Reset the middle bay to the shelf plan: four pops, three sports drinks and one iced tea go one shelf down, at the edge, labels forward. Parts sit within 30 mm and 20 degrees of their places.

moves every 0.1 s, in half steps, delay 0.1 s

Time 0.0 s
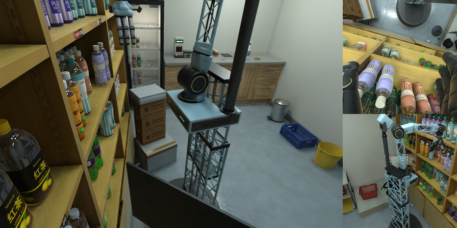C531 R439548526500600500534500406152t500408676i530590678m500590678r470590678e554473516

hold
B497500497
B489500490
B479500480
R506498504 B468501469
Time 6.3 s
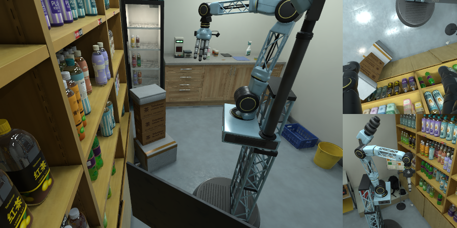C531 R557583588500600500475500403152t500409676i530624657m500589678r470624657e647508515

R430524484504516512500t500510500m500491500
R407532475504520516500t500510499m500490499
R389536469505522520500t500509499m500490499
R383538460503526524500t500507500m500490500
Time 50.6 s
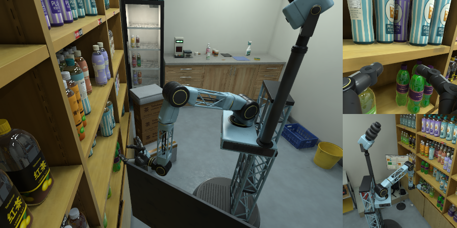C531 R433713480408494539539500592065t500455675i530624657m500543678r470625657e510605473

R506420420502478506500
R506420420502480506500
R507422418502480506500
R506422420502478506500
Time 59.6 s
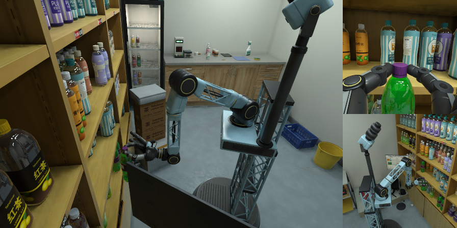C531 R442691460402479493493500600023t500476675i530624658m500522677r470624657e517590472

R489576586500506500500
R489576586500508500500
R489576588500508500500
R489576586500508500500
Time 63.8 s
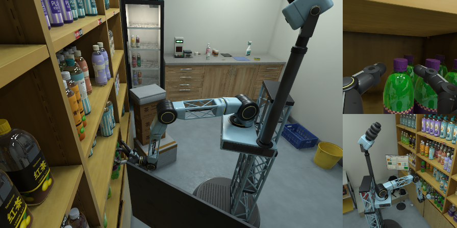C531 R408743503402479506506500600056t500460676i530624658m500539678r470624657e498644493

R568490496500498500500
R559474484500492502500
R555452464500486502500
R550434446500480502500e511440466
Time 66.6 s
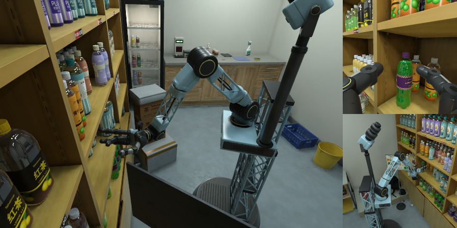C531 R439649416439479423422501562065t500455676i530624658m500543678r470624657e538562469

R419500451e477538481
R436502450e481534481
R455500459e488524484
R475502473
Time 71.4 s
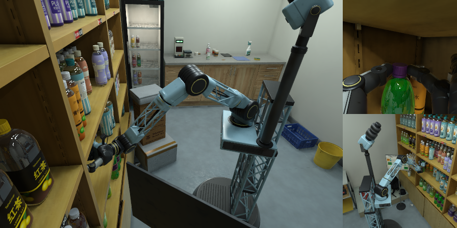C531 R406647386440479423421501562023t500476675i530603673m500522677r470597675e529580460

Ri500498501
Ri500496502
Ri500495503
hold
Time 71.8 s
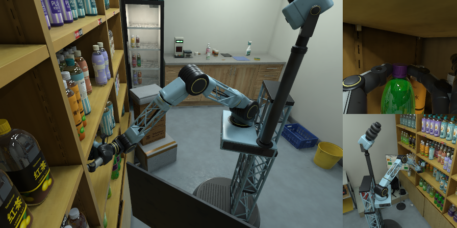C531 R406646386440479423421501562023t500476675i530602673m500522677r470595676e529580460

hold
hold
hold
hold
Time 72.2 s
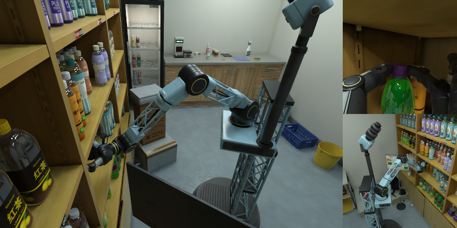C531 R406646386440479423421501562023t500476675i530598675m500522677r470595676e529580460

hold
hold
hold
hold
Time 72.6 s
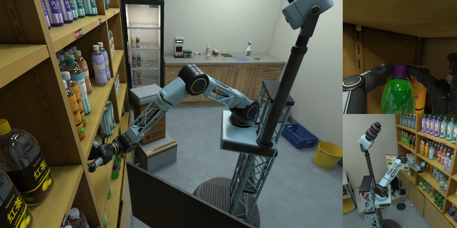C531 R406646386440479423421501562023t500476675i530598675m500522677r470595676e529580460

hold
hold
hold
hold
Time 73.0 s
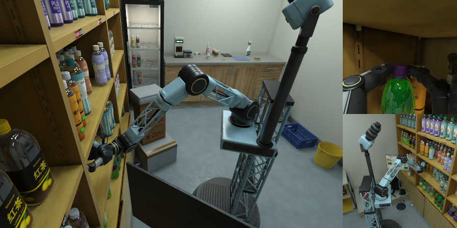C531 R406646386440479423421501562023t500476675i530598675m500522677r470595676e529580460

hold
hold
hold
hold
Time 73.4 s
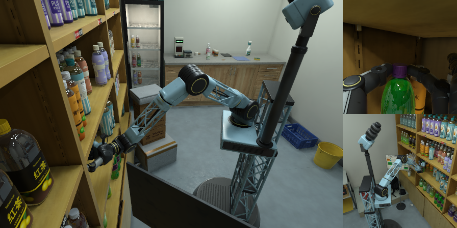C531 R406646386440479423421501562023t500476675i530598675m500522677r470595676e529580460

hold
hold
hold
hold
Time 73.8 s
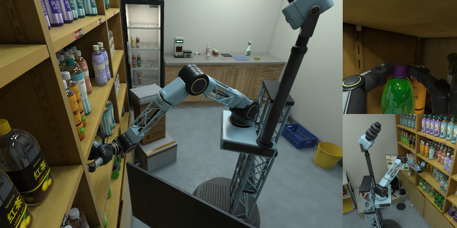C531 R406646386440479423421501562023t500476675i530598675m500522677r470595676e529580460

R508494510500500502500
R515494518
R527494527
R539494529e516474504
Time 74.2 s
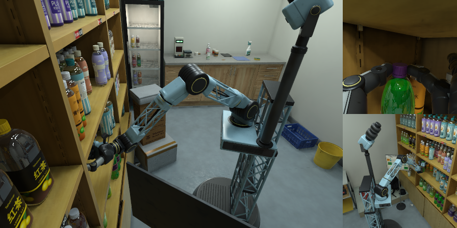C531 R408646387440479423421500562023t500476675i530598675m500522677r470595676e529579460

R555496534e522468505
R567496534e526462507
R583494539e532456511
R595494537e536452511
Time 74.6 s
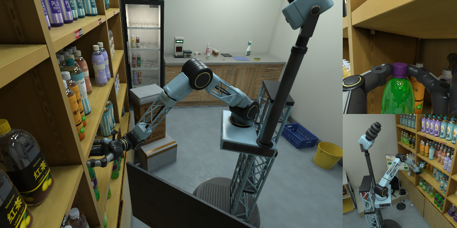C531 R418646394439479423422500562023t500476675i530598675m500522677r470595676e533572462

R603498531e538454507
R603500525500500502500e536460503
R591510527500504502500
R579518532500508500500
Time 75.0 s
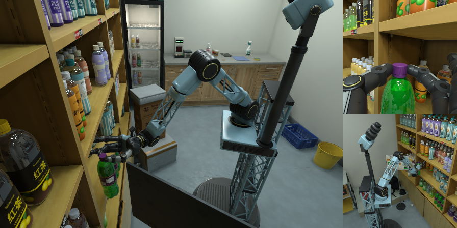C531 R437646401439479424422500563023t500476675i530598675m500522677r470595676e541563463

R561530540500514500500
R545538545500520502500
R526552551498524502500e489524480
R512562558498528500500e479536475
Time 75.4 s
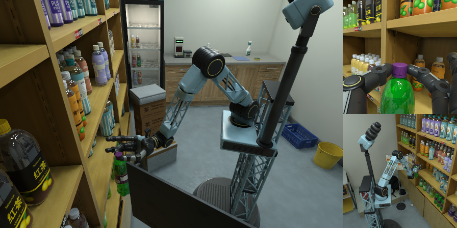C531 R450652408432479430429499570023t500476675i530598675m500522677r470595676e544560463

R498572568500534500500e469548475
R488576576500538500500e461558479
R482582577500542502500
R482582577500542500500
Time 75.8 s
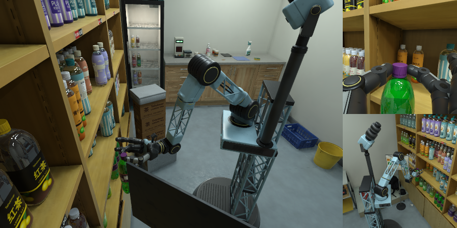C531 R451666422418479447446500584023t500476675i530598675m500522677r470595676e539569458

R482582575500542500500
R482580577498540500500e454578489
R480584577498542500500e456580489
R482584575500542500500e456580495
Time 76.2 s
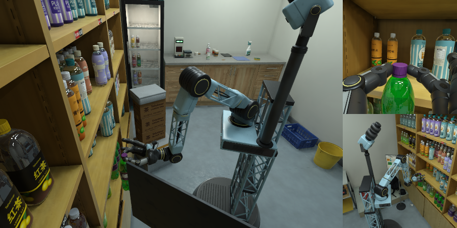C531 R447683438406479472471500596023t500476675i530598675m500522677r470595676e529583456

R482582575500542500500e456580501
R480582577500542500500e458580503
R478582577500542500500e460582507
R480582575500542500500e462582511
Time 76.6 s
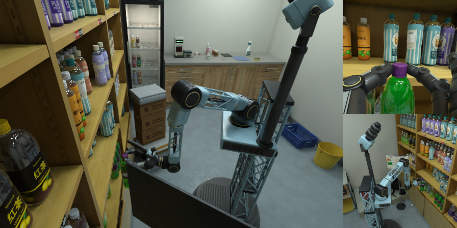C531 R443700454402478499499500600023t500476675i530598675m500522677r470595676e521599455

R480582577498540498500
R478580575498540498500
R474576571500538500500
R468572563500536500500
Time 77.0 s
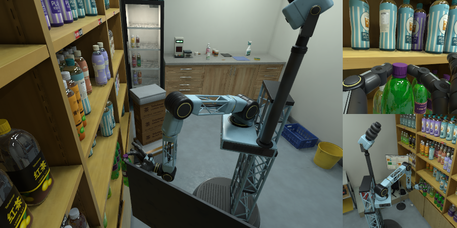C531 R438716470406479526527500596023t500476675i530598675m500522677r470595676e513615459

R458564555500530498500
R447554542498526498500
R435542532500520500500
R427536522500514500500
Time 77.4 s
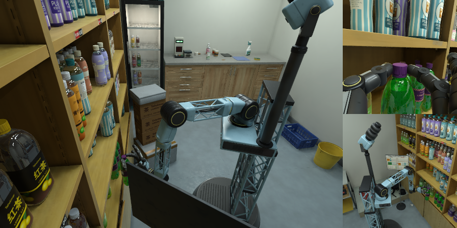C531 R430730482414478546547500588023t500476675i530598675m500522677r470595676e507631464

R426526512500508498500
R428516502498504498500
R434508494
R442508492
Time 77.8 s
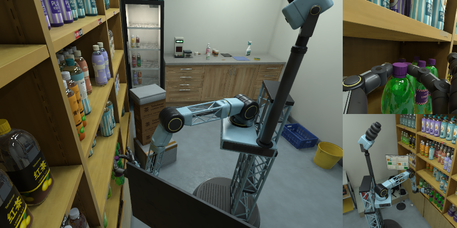C531 R415737485418479554555500584023t500476675i530598675m500522677r470595676e505642467

R454506493
R468506495
R484506498e502512494
R494506500
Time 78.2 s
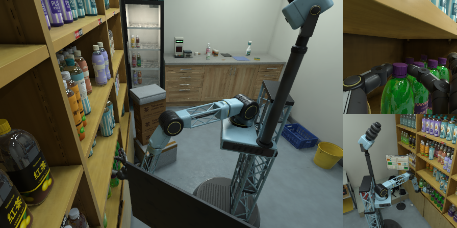C531 R406739484418479554555500584023t500476675i530598675m500522677r470595676e505648469

R502508498
R502506498
R502504500
R500502500
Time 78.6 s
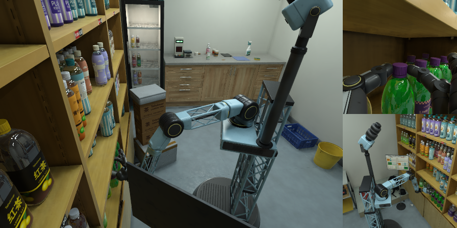C531 R405741483418479553554500584023t500476675i530598675m500522677r470595676e505650468

hold
hold
R500506500t500518493m500471488
R500508500t500506498m500490497
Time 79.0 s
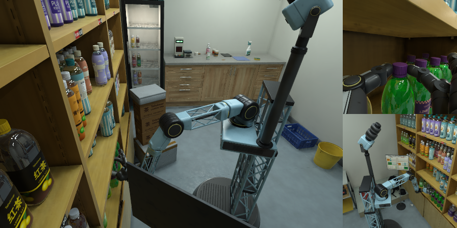C531 R405742483418479553554500584023t500476675i530598675m500522677r470595676e505651468

Rt500499500m500499500
Rm500500499
Rt500499500
Rt500499500m500500499
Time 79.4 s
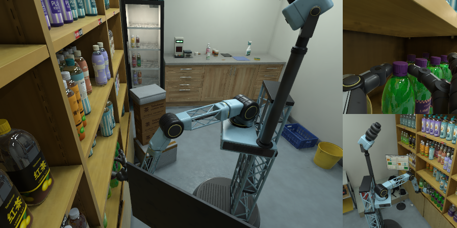C531 R405742483418479553554500584027t500474675i530598675m500525678r470595676e505651468

Rt500497500m500501500
R500498500t500492500i500509495m500506500r500510495
Rt500490500i500515491m500511500r500517491
Ri500519487m500510500r500519489
Ri500516488m500505500r500515489
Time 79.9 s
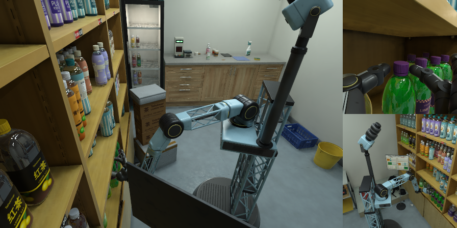C531 R405742483418479553554500584040t500468675i530606671m500531678r470604672e505651468

Ri500512491r500511492
Ri500507494m500499500r500509492
R500502500r500507494
Ri500502498
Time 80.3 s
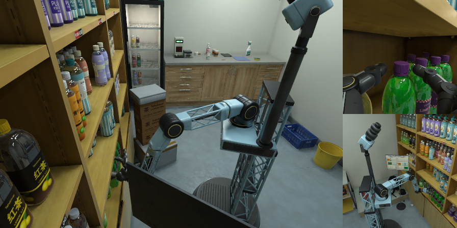C531 R405742483418479553554500584049t500463675i530623659m500536678r470620661e505651468

hold
hold
R514500490t500497500m500502500
R533500481t500494500m500506500
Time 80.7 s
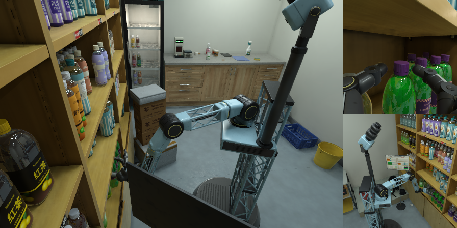C531 R405743483418479553554500584049t500463675i530624657m500535678r470624657e505652468

R557500474t500492500m500508500
R575496478
R582492489
R580478498500498500500
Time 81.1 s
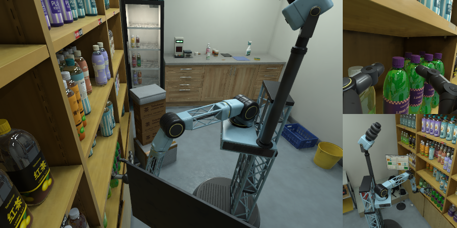C531 R417743479417480553554500584063t500456675i530624657m500542678r470624657e507648464

R570448500500496500500
R560418496500492500500t500499501e510402490
R544394489498490500500e516384490
R530384487498488498500
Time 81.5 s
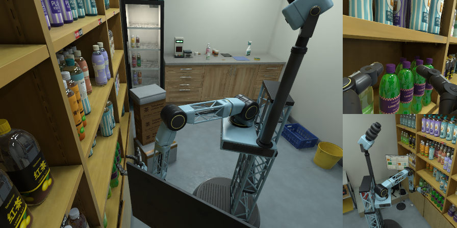C531 R431731477415481548549500587065t500455676i530624657m500543678r470624657e508634462

R518382485498488498500
R512380484498488498500
R507380482498488498500
R505380482500488498500
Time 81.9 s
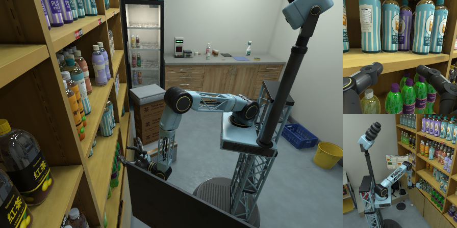C531 R435707474410484540541500591065t500454676i530624657m500543678r470624657e513608463

R503380482500486498500
R503380482500486498500e553384520
R502380484498486498500e559386524
R505380482498486498500e565390528
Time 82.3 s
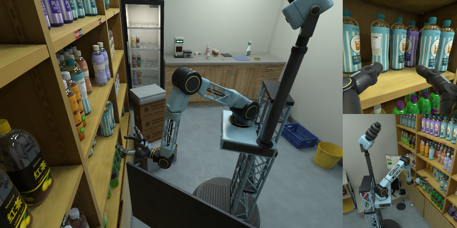C531 R435683470406485532532500595065t500454676i530624657m500543678r470624657e522584467

R505382482498486496500
R503382482500486496500
R503380482500486496500
R503380482500486496500
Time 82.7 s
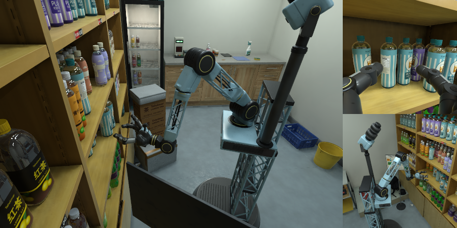C531 R436659466403488522522500597065t500454676i530624657m500543678r470624657e536562474

R503380482498486496500
R503382482498484498500
R503382482500484498500
R503382482500484496500
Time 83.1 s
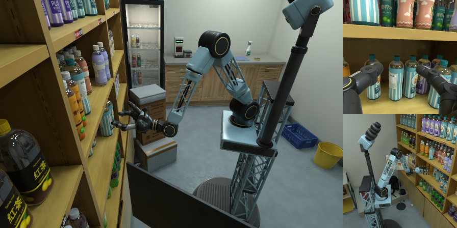C531 R436635462401491512512500599065t500454676i530624657m500543678r470624657e553544484

R503380482500486496500
R505380482500486496500
R503382480500484496500
R503382482500484496500
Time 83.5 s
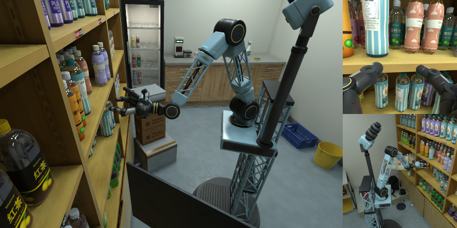C531 R436612458400493503503500600065t500454676i530624657m500543678r470624657e571532493

R500382484500486496500
R501382480500486496500
R497384478500484496500
R493386480500484496500
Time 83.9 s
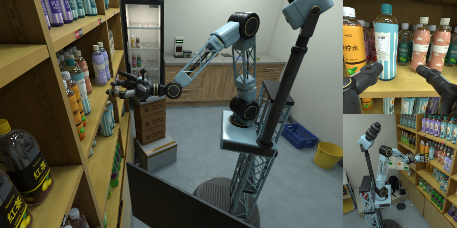C531 R436588453400496493493500600065t500454676i530624657m500543678r470624657e588525501

R483390481500486496500
R475394477500488496500
R461408477500488496500
R451422476500490498500
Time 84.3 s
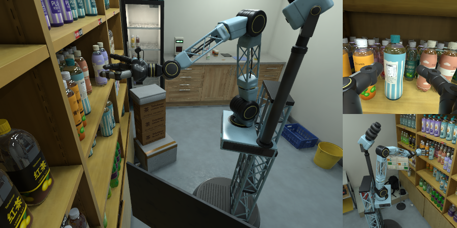C531 R432566449401499484484500599065t500454676i530625657m500543678r470624657e597522505

R449452482500494498500
R456478487
R474494493500498500500
hold
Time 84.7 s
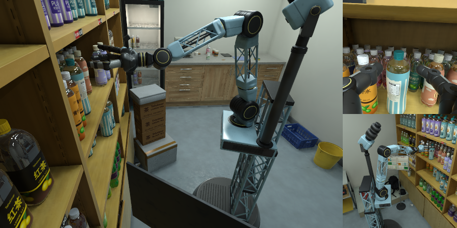C531 R423557445402500480480500598065t500454676i530624657m500543678r470624657e593523504

hold
hold
hold
hold
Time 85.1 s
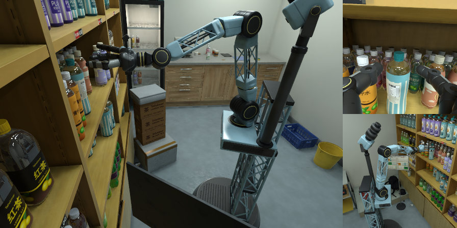C531 R422557445402500480480500598065t500454676i530624657m500543678r470624657e592523504

R488502500500496500500t500502500m500499501
R472504495500492500500t500505500m500495501
R448506492500490500500t500505500m500495500e456512493
R436504488500488500500t500505500m500495500
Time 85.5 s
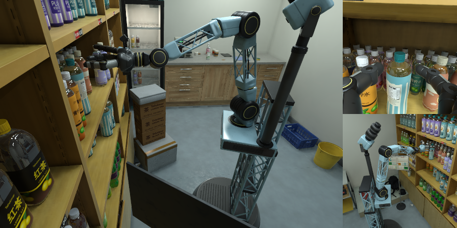C531 R419558445403500476476500597060t500457676i530624657m500540678r470624657e589524504

R436502484500490500500t500506500m500494500
R440500488t500506500
R452500489t500506500m500495500
R466500489t500506500m500494500
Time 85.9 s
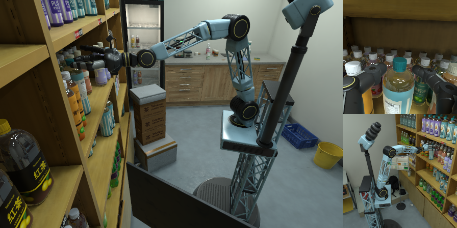C531 R406558442404500472472500596048t500463676i530625657m500534678r470624657e578527503

R484500494t500506500m500494500
R496498500t500506500m500494500
Rt500506500m500494500
Rt500506500m500494500
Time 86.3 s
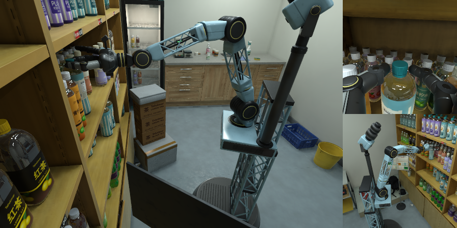C531 R403558441404500471471500596034t500470676i530625657m500527678r470624657e574529502

R500500500500498500500t500506500m500494500
Rt500506500m500498500
Rt500505498i500499501m500492497r500500501
Rt500514494i500494505m500477491r500494505
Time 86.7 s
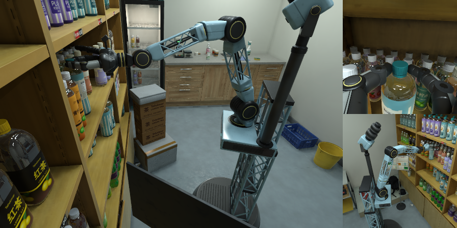C531 R403558441404500471471500596027t500474677i530625657m500524679r470625657e574529502

Rt500523490i500493506m500464483r500493506
Rt500525489i500492506m500461481r500490508
Ri500492506r500494504
Ri500492506r500496503
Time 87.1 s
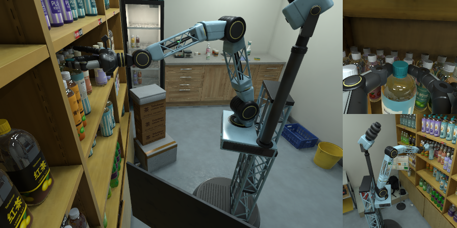C531 R403558441404500471471500596023t500476675i530617663m500522678r470612667e573529502

R500496500i500492505r500499501
R500492500i500492505r500501499
R502488502i500492505
R502482502i500492505
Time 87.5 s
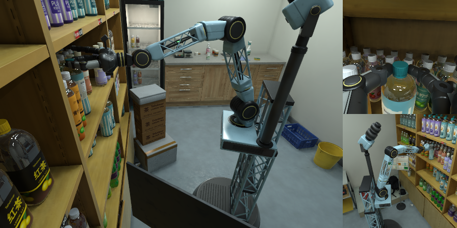C531 R402558440404501470470500596023t500476675i530607670m500522678r470608670e573529502

R502482502i500492504r500496502
Ri500493503r500494503
hold
R502490500i500497502r500494503
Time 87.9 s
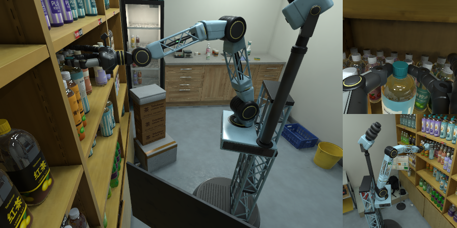C531 R402557441404500471471500596023t500476675i530597675m500522678r470604672e574529502

Ri500498501r500494503
hold
Rr500495502
R502496502
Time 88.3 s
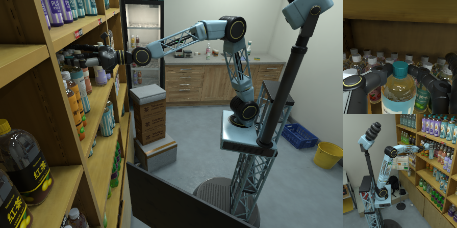C531 R402556440404500471471500596023t500476675i530595676m500522678r470598675e574529502

R504496502
hold
hold
hold
